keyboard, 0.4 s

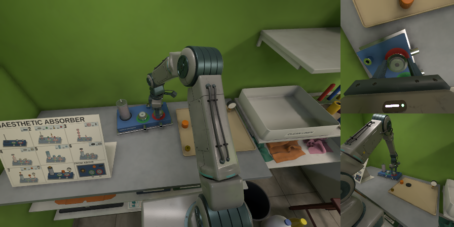R -68 649 612, -1 100 0, -4 0 -100, 56. Base. Camera 723, 0 73 68, 100 0 0

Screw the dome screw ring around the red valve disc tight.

> e47 x10
